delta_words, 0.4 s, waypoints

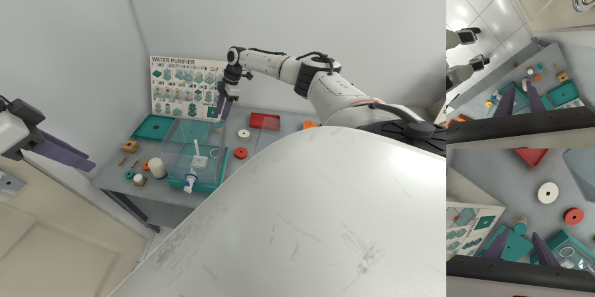R -12 466 614, -25 97 -8, 31 1 -95, 62. L -334 310 231, 17 97 20, -77 0 64, 30. Base. Head -49 49. Camera 570, 0 75 66, 100 0 0

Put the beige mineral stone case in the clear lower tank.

R left 1 down 55 tipaway 0 L right 0 B500500500
